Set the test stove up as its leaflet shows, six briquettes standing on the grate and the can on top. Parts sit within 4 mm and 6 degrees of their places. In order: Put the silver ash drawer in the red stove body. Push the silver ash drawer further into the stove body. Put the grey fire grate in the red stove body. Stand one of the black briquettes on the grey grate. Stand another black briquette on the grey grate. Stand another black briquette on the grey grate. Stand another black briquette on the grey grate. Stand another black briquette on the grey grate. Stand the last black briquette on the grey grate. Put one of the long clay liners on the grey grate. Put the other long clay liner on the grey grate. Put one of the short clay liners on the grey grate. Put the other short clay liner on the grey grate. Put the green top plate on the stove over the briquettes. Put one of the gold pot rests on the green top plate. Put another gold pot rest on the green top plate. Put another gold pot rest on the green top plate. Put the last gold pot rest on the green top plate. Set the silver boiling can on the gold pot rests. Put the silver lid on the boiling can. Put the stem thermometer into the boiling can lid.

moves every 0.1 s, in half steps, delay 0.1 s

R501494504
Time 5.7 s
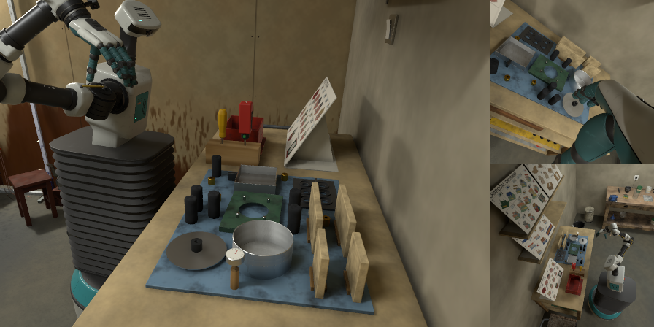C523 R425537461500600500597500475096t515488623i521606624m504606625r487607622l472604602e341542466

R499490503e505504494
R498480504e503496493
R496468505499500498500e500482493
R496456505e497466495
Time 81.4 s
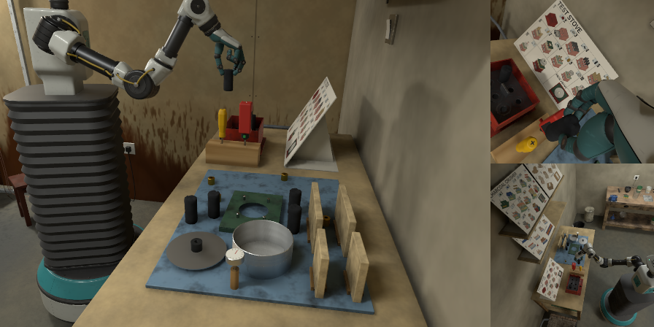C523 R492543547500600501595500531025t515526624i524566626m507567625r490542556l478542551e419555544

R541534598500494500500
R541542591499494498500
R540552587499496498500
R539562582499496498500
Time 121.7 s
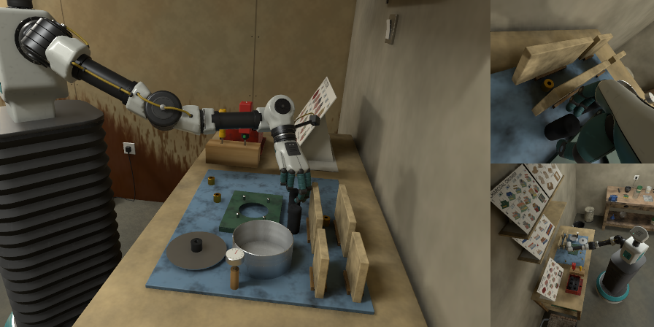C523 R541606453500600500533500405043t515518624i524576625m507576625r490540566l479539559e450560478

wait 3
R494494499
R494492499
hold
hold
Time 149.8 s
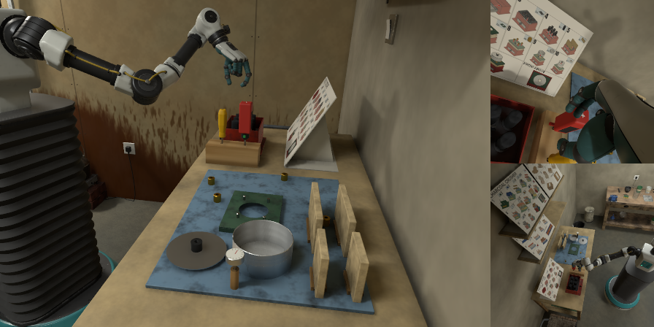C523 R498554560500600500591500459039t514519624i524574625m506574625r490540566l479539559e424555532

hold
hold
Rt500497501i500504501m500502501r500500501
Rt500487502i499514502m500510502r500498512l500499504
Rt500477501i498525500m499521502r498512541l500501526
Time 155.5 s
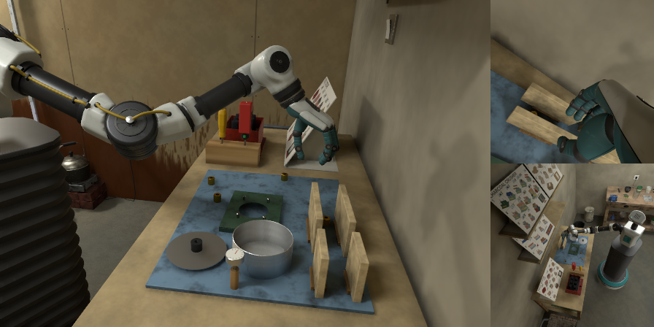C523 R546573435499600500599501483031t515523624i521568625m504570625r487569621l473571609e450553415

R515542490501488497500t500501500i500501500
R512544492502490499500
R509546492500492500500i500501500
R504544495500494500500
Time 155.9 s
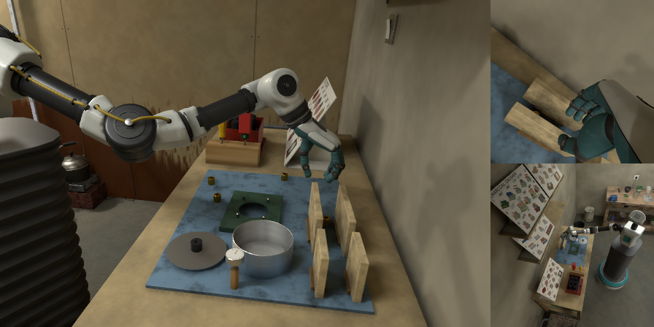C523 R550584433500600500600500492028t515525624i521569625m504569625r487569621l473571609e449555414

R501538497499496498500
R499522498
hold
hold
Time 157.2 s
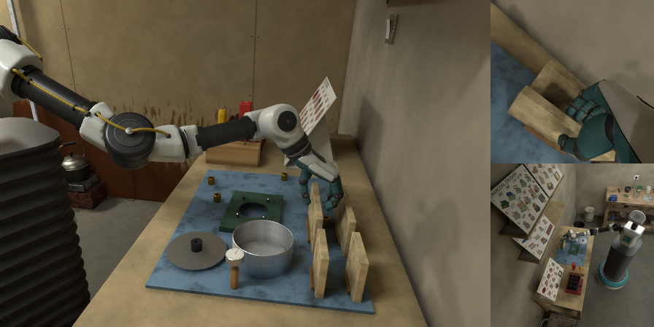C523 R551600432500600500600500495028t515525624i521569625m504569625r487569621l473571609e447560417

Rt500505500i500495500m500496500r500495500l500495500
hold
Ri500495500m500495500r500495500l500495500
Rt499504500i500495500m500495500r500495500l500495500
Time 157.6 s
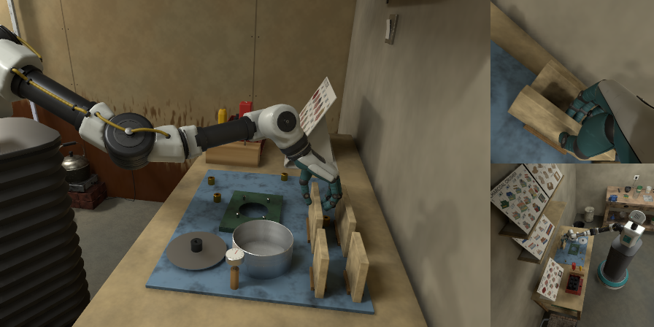C523 R551600432500600500600500495021t516529624i521565625m504565625r487565621l473567609e447560417

Rt499504500i500495500m500495500r500495500l500495500
Rt500504500i500495500m500495500r500495500l500495500
Rt500505500i500499500m500495500r500495500l500494500
Rt500499500m500498500r500495500l500494500
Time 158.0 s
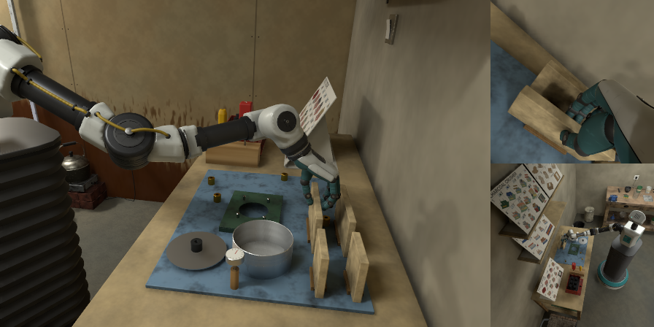C523 R551600432500600500600500495013t515532625i521561626m504560625r487559622l472561609e447560417

Rt501509497i500494498m500499499
Rt502518494i500490497m500497498r501497499
Rt503525490i499487495m500496497r501497499
Rt502524491i499488496m500495498r501496498
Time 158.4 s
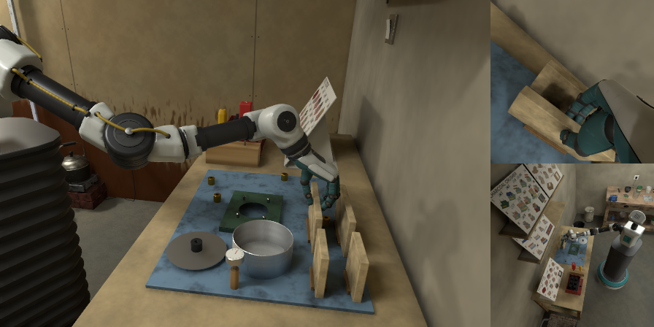C523 R551600432500600500600500495011t515533624i521559625m504559625r487557622l472556609e447560417

R496492501i499487495
R496476501
R496454501
R494430509500502500500m501495498r500497499
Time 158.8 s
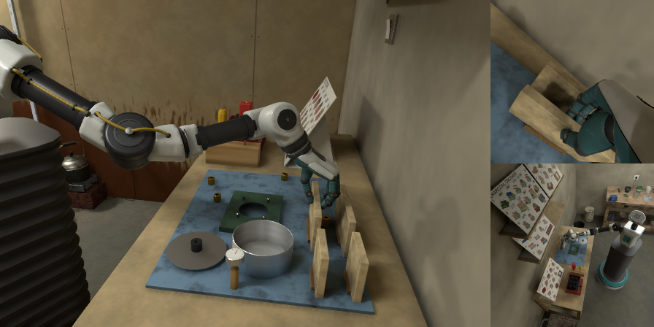C523 R551598432500600500600500495011t515534624i521560625m504559625r488557622l472556609e447559416

R492412520500506500500
R488404540500512500500
R485406556500516500500
R484420565500518500500
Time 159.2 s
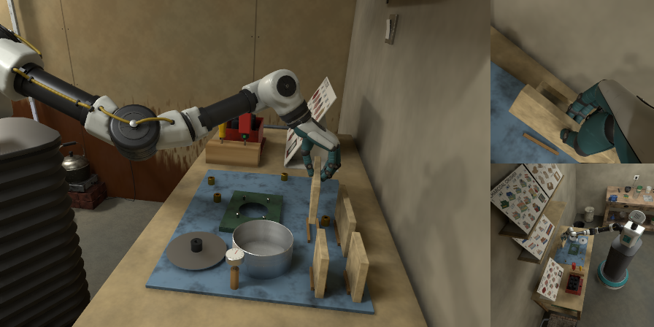C523 R550581438500600500599500489010t516534624i521560625m504559625r487557622l472556609e450556419

R484436562500518500500
R487458548500514500500
R489472534500508500500
R491484516500504500500
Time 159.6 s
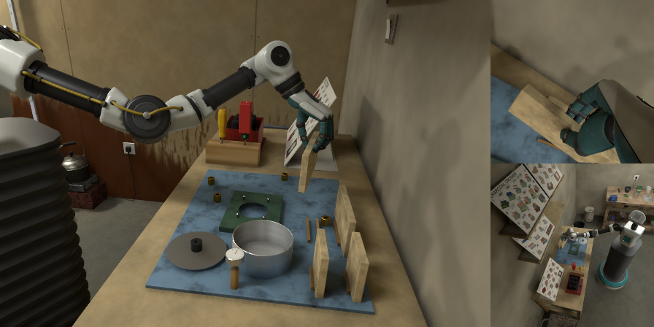C523 R548570450500600500597500478010t516534624i521560625m504559625r487557622l472556609e452553433

R495490503500502500500
hold
hold
hold
Rt500522492r501496498 B505503507
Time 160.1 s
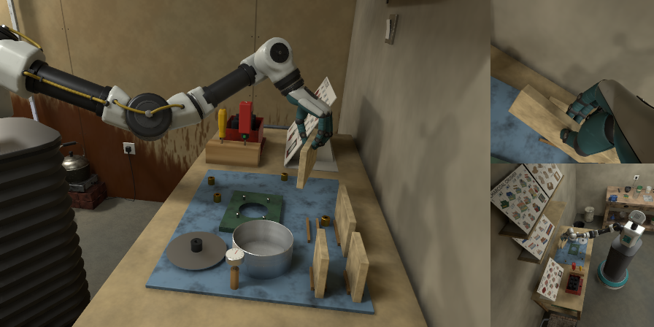C523 R547569451500600500597500476010t516534624i521560625m504559625r487557622l472556609e452552436

R496494501 B513510518
B523518531
B531524542
B536529549
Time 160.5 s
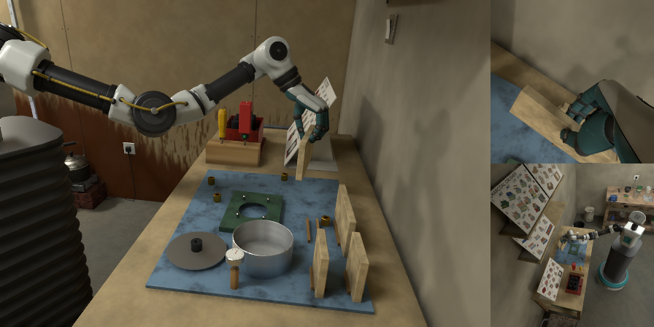C523 R547569467500600501598500481010t516534624i521560625m504559625r488557621l472556609e453553449

B539532554
B540533556
B539532555
B535528549
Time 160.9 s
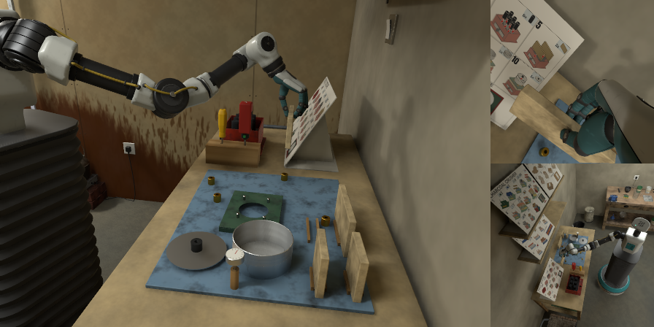C523 R542569524500600500600500497010t516534624i521560625m504559625r488557621l472556609e451553489

B530524541
B522518530
B513510518
hold
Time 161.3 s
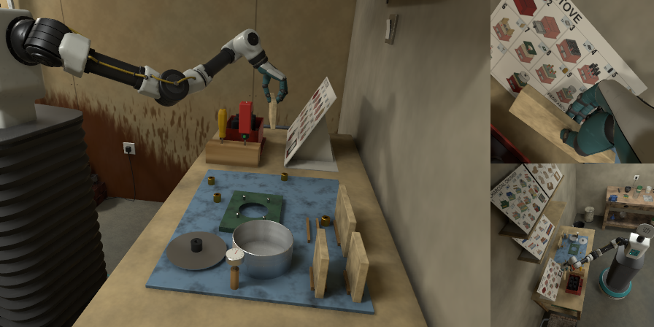C523 R531569566500600499600500510010t516534624i521560625m504559625r488557621l472556609e446553519

hold
hold
hold
hold
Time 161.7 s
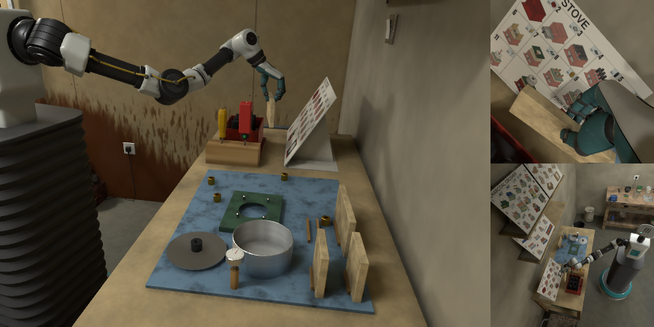C523 R530569568500600500599500511010t516534624i521560625m504559625r488557621l472556609e445552521

hold
hold
hold
hold
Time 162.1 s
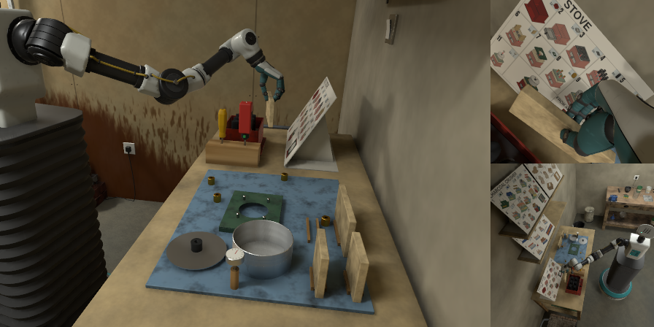C523 R529569569500600500599500511010t516534624i521560625m504559625r488557621l472556609e445552522

hold
R485494517500504500500
R473494538502510499500
R462494558502516499500
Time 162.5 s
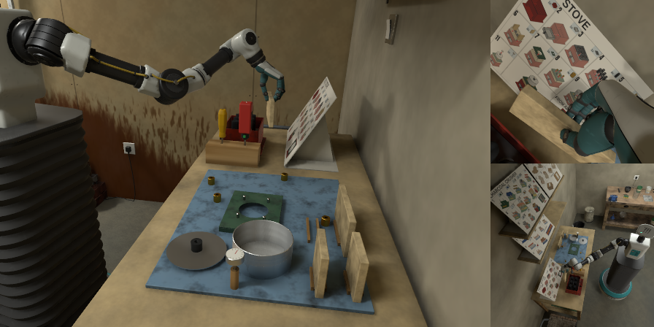C523 R529569570500600500600500510010t516534624i521560625m504559625r488557621l472556609e444552523

R458496563503518501500
R462502555503516501500
R473512538500512500500
R485520517
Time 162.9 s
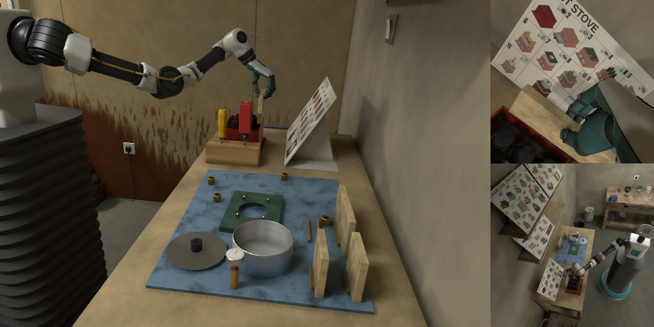C523 R522570583500600502600500498010t516534624i521560625m504559625r488557621l472556609e438552535

R495520503
R498512497
hold
hold
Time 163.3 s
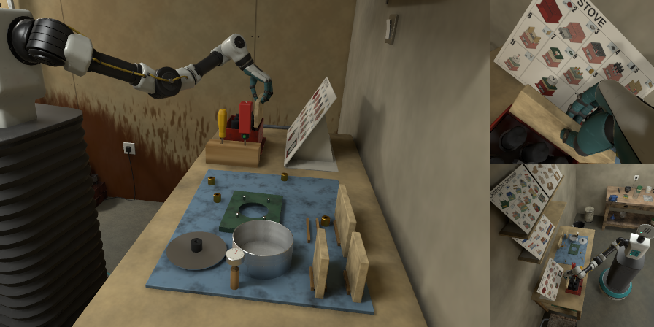C523 R520575585500600501600501495010t516534624i521560625m504559625r488557621l472556609e436553537

hold
hold
R493504497
R490512500503500501500
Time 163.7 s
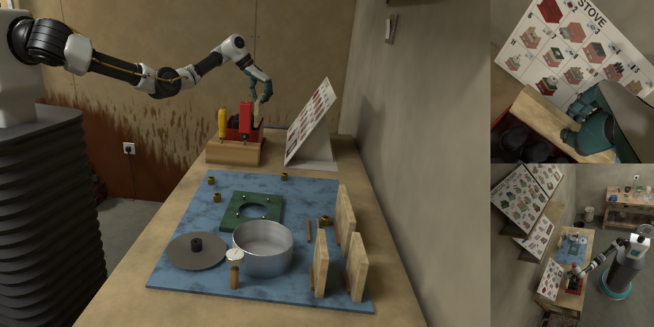C523 R520575585500600501600500496010t516534624i521560625m504559625r488557621l472556609e436553537

R492516498
R496510498
R496504498
hold
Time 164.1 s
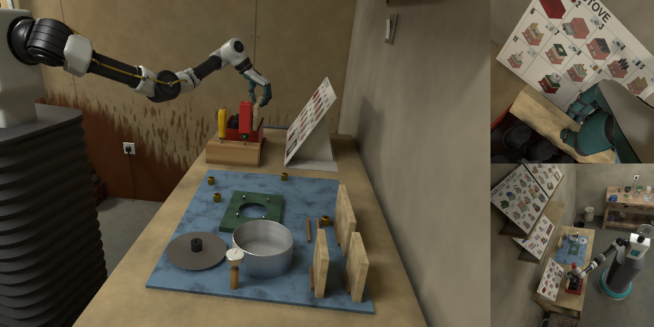C523 R520579585499600502600501496010t516534624i521560625m504559625r488557621l472556609e436555535

hold
hold
R499506498498500501500
R501522497t499522492r500497499
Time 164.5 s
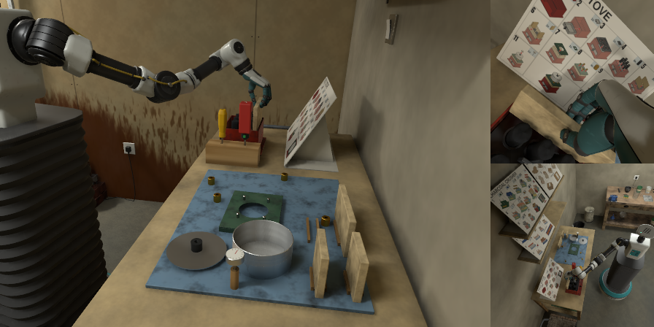C523 R519579585499600502600501496010t516534624i521560625m504559625r488557621l472556609e436556535

R501532497
R501534497
R499526498
R496518498
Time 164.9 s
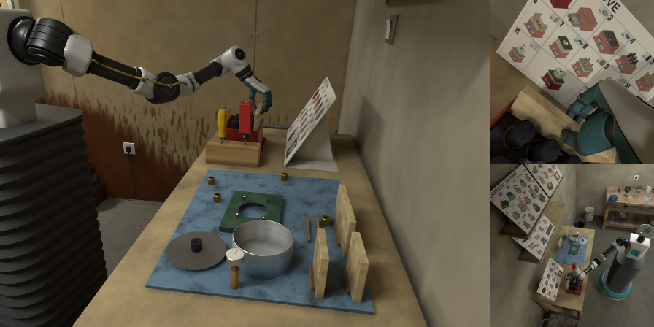C523 R520586585499600502600502496010t515534624i521560625m504559625r487557622l472556609e435557535

R496508498
R496502498
hold
hold
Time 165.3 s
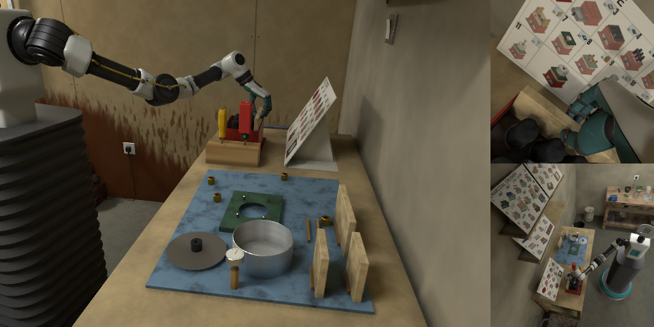C523 R520590585499600502600501496010t515534624i521560625m504559625r487557622l472556609e435558535

R496498498t499511497i500493498m500498499r500498499
Rt499500500i500499500m500499500r500499500
Rt500498500i500502500m500502500r500502500l500502500
Rt500496500i500504500m500505500r500505500l500505500
Rt500494500i500507500m500508500r500507500l500512500
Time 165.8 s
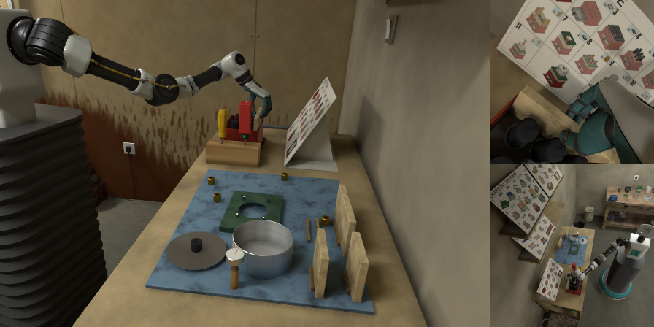C523 R520590585499600502600501496013t515531625i521560626m504559625r487557622l472556609e435558535

Rt500495499r500509500l500510500
Rt500497500l500508500
Ri500501500m500501500
R498488497t500501500
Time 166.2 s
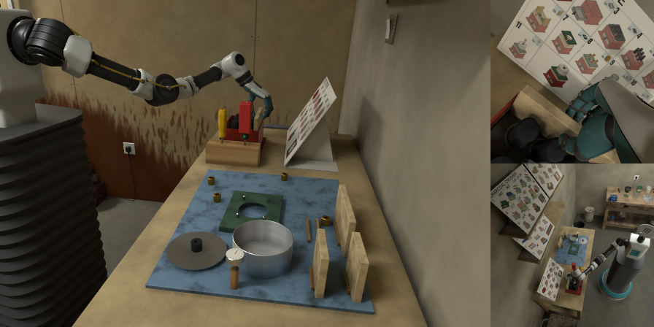C523 R520590585499600502600501496026t515526624i521567626m504567625r487566622l472568609e435558535

R498474497t500501500
R497460499
R497452499
R496452498
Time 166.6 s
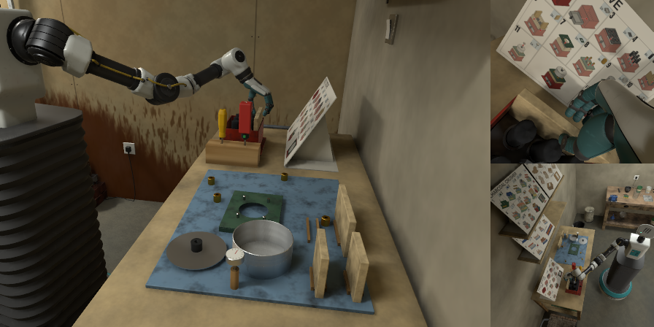C523 R520586585499600502600501496025t515527624i521567626m504567625r487568622l472569609e435557535

R498458497
R498472497
hold
hold
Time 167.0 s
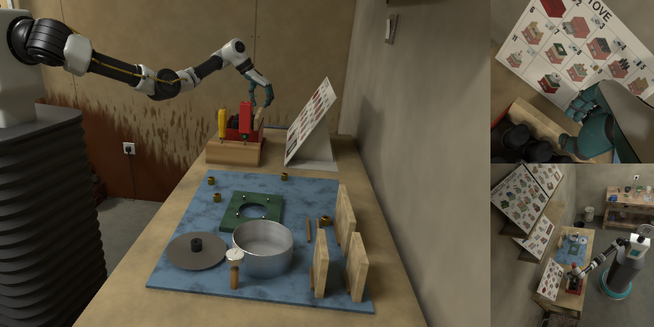C523 R520578585499600502600501496025t515527625i521567626m504567625r487568622l472569609e436554536

hold
B499499499
B497495496
B494490491
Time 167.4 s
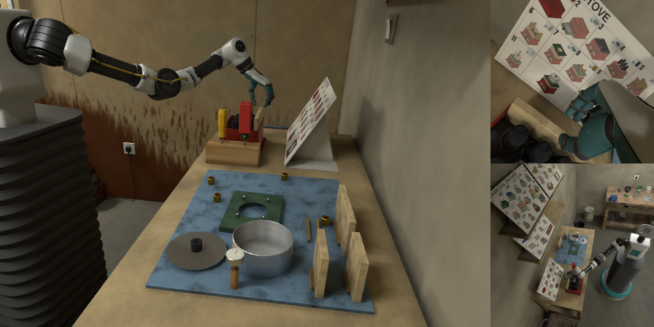C523 R521578585499600502600501495025t515527625i521567626m504567625r487568622l472569609e436554536

B490485486
B486480482
B484476478
B481473474
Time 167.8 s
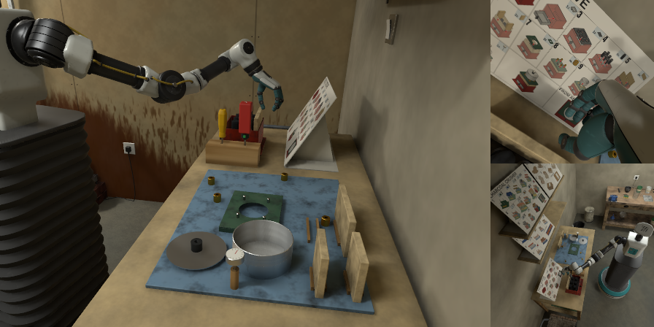C523 R530578569499600502600501491025t515527625i521567626m504567625r487568622l472569609e442554526

B479470471
B477467469
R494494499 B476465467
B475465467
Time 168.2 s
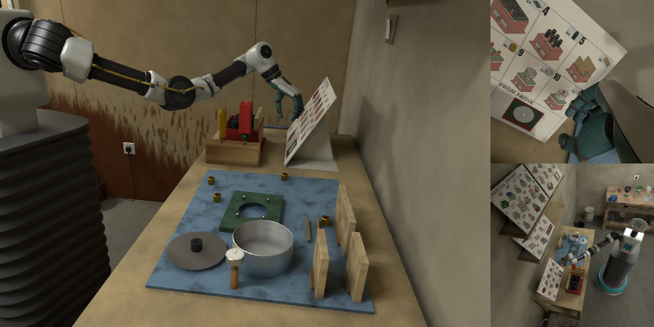C523 R545578537499600502598501482025t515527625i521567626m504567625r487568622l472569609e453554503

B474464466
B475464466
B476465468
B478468470
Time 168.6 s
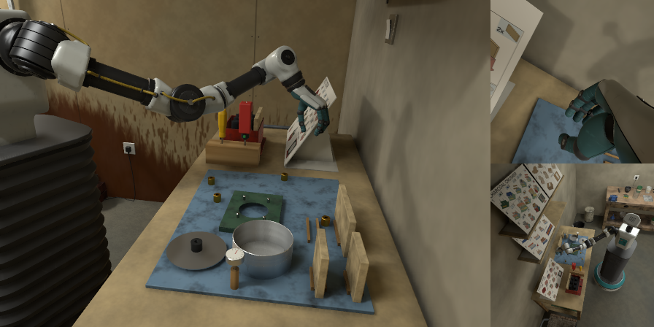C523 R558578499499600502596501472025t515527625i521567626m504567625r487568622l472569609e464554475

B480471472
B482474475
B484477479
B487481483
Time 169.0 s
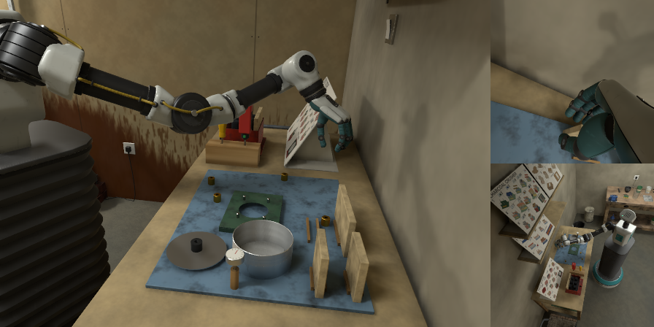C523 R566578469499600502593501464025t515527625i521567626m504567625r487568622l472569609e470554452

B491486487
B495492492
B498497497
hold
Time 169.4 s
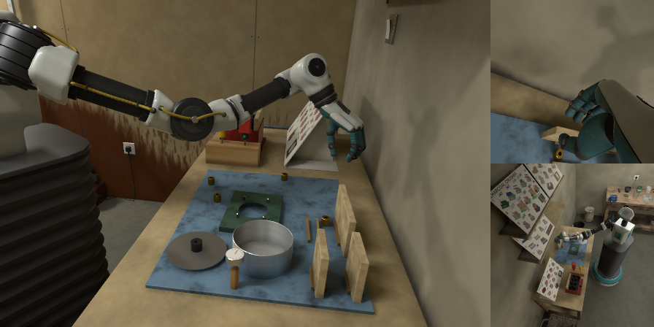C523 R569578456499600502592502461025t515527625i521567626m504567625r487568622l472569609e473554440

hold
hold
hold
R496498473500492500500t500498500i500502500m500502500r500502500l500502500
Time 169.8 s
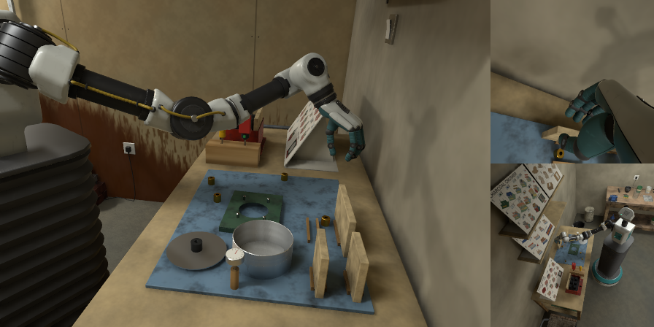C523 R569578457499600502592501461025t515527625i521567626m504567625r487568622l472569609e473554440

R495500450500482500500
R495508426499472498500
R495516411499468498500
R495528411499468498500
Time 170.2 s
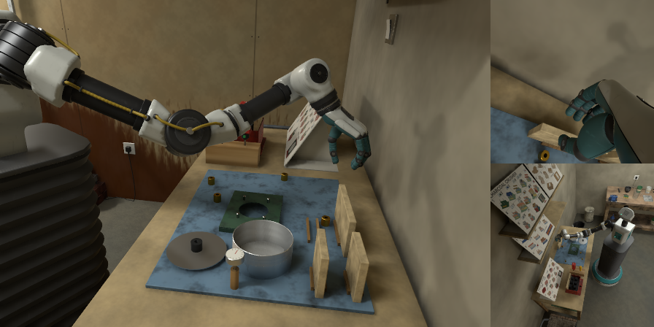C523 R569580445500600501597501475029t515525625i521569626m504569625r487570622l472571609e473558428

R494536421499470498500
R494540446500478500500
R495536472500488500500
R496522491
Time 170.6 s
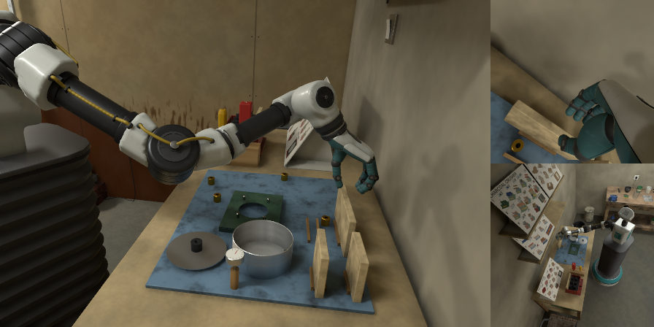C523 R568588430500600500600500494029t515525625i521569626m504569625r487570622l472571609e471561404

hold
R497496499
hold
R496498498
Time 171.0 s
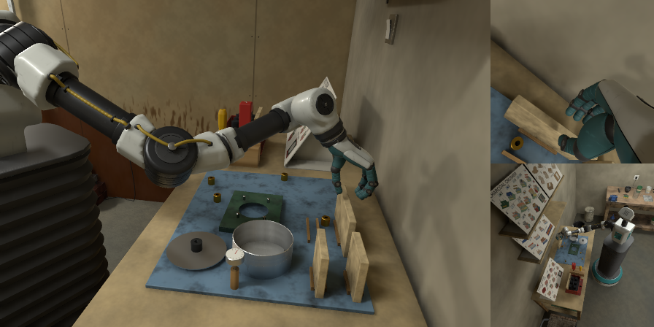C523 R568591430500600500600500495029t515525625i521569626m504569625r487570622l472571609e470561402

R496510501
R497522502
R497532502
R497532499
